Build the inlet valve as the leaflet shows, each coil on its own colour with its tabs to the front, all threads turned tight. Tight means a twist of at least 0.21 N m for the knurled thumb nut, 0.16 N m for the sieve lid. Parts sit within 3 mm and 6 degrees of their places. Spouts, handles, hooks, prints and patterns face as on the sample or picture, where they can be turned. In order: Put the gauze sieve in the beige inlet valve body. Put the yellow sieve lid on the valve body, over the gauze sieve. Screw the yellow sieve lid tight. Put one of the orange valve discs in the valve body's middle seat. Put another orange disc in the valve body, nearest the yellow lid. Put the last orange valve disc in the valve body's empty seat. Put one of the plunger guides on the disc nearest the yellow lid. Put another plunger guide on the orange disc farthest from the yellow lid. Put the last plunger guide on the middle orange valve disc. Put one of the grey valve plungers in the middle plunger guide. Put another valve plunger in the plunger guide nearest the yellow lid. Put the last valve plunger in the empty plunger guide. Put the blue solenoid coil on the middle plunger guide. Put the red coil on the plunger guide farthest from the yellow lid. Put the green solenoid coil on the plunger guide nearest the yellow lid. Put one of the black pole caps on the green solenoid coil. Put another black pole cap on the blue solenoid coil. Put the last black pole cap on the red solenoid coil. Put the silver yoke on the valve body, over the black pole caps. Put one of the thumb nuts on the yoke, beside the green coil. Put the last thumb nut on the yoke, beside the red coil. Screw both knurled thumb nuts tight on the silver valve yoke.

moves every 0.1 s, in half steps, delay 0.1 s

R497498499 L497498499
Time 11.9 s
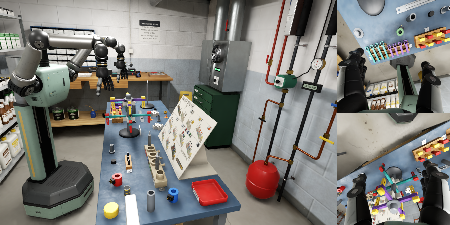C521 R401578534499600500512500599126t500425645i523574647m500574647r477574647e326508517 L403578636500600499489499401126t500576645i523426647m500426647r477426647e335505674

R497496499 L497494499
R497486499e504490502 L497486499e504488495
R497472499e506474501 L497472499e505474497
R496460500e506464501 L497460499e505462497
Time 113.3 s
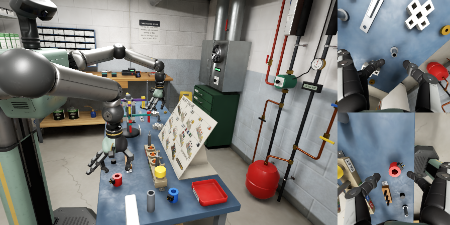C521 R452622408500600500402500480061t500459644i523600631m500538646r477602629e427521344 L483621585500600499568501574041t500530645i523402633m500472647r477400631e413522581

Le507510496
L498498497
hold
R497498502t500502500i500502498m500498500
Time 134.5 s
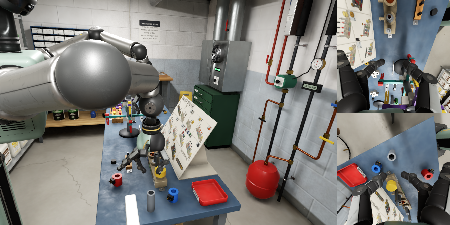C521 R488606386500600500400500507032t500474645i523603629m500524647r477600632e473515317 L469591493500600500403500474041t500530645i523398629m500472647r477398629e402500518

L497438582e472468501
L493444587497498499500e475478506
L488450593496498498500e478484509
L483458593496500498500e479490511
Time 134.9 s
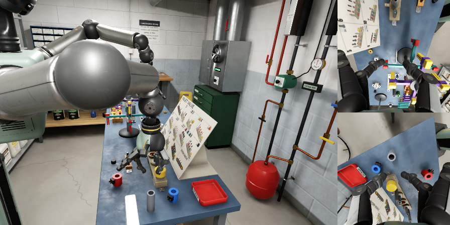C521 R488606386500600500400500507032t500474645i523603629m500524647r477600632e473515317 L469578511500600498403500474041t500530645i523398629m500472647r477398629e395492519

L476468598497500499500e481496512
L474480597497500499500e485502514
L470500599494498499500e487512517
L469516597494498499500
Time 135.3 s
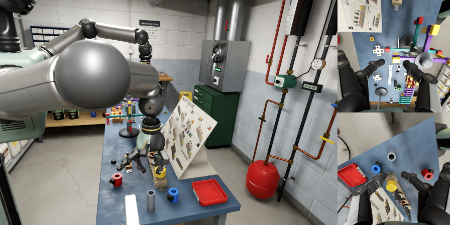C521 R488606386500600500400500507032t500474645i523603629m500524647r477600632e473515317 L464573533501600495403500474041t500530645i523398629m500472647r477398629e389491522

L469532590496500498500
L468544584496500498500
L464558577496500498500
L463566568496500498500
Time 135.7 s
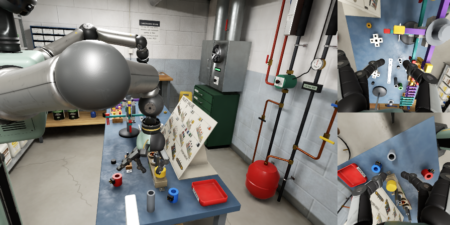C521 R488606386500600500400500507032t500474645i523603629m500524647r477600632e473515317 L457583555503599490404500474041t500530645i523398629m500472647r477398629e385499530

L459574559497498499500
L460578549497498499500
L458582538497500499500e483564537
L455586530499500498500e472566539
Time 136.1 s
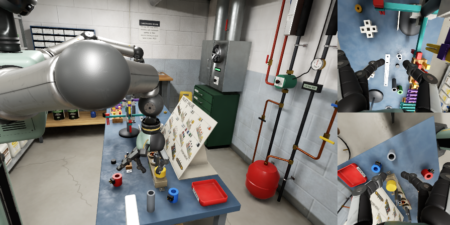C521 R487606386500600500400500507032t500474645i523603629m500524647r477600632e473515317 L449598565503599488404500473041t500530645i523398629m500472647r477398629e382506536

L454590524499500498500e467564535
L456586516499500498500e472558527
L463572509499500498500e481548519
L474554504e485544514
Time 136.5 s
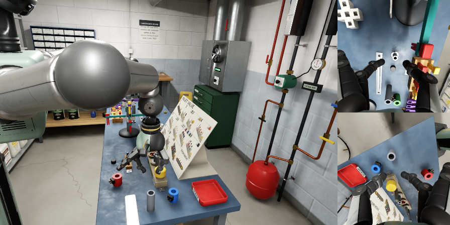C521 R487606386500600500400500507032t500474645i523603629m500524647r477600632e473515317 L439619571504599487404500473041t500530645i523398629m500472647r477398629e374522545

L487528501
hold
hold
hold
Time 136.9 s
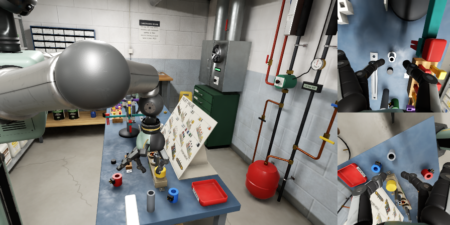C521 R487606386500600500400500507032t500474645i523603629m500524647r477600632e473515317 L437623571504599487404500473041t500530645i523398629m500472647r477398629e372525546

hold
hold
L500498496
hold
hold
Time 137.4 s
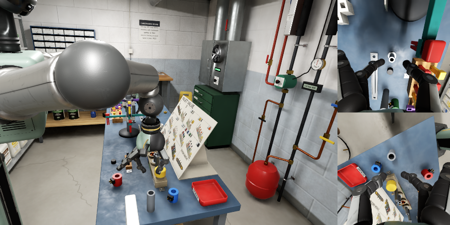C521 R487606386500600500400500507032t500474645i523603629m500524647r477600632e473515317 L437623571504599487404500473041t500530645i523398629m500472647r477398629e372525546

hold
L501510502t500496500m500504500
L504522507t500493500m500508500
L504538507t500490500m500511500
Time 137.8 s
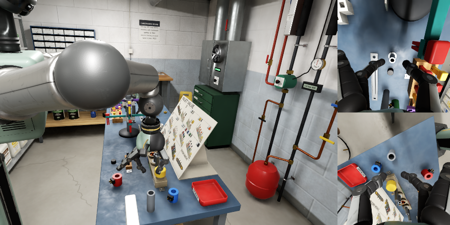C521 R487606386500600500400500507032t500474645i523603629m500524647r477600632e473515317 L438625571504599487404500473038t500529645i523398629m500473647r477398629e373526546

L502548503t500488500m500512500e521540496
L498544501t500496499m500506498e516540495
L497532499t500485495i500502502m500522491r500504503
L499514498t500498500i500500499m500502500r500500499
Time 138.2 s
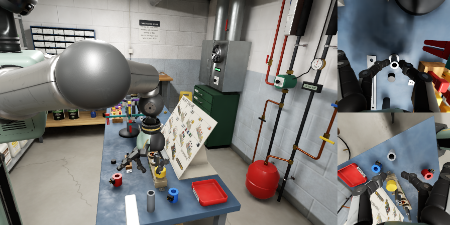C521 R487606387500600500400500507032t500474645i523603629m500524647r477600632e473515317 L438635572504599487404500473014t500518644i523398630m500487645r477398630e376534545

L499504498t500499500m500500501r500499499
Lt500487495i500501501m500517493r500501501
L497500499t500476488i500503502m500534479r500503503
Lt500474486i500505504m500536476r500506505
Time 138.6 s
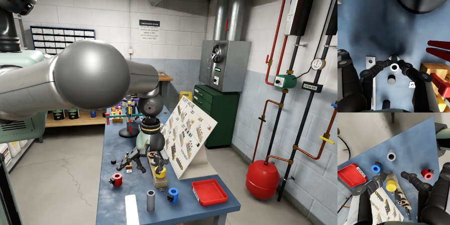C521 R487606386500600500400500507032t500474645i523603629m500524647r477600632e473515317 L438636572504599487404500473011t500516644i523401633m500488645r477400631e376534545

L497494499t500476488i500507505m500534479r500506505
L499476498t500477489i500507505m500533480r500506505
L502454496t500478490i500507505r500507505
L515430490500502500500i500507504m500532481r500507504
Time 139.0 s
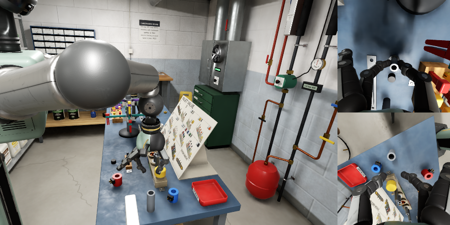C521 R487606386500600500400500507032t500474645i523603629m500524647r477600632e473515317 L439631572504599487404500472010t500516643i523409639m500488645r477407637e375532545

L526412486500506500500i500507504r500507504
L534402483500506500500t500479490r500507504e536448478
L535400480502506499500i500505503m500531482r500507504e538442474
L532400475502508499500i500505502r500507504
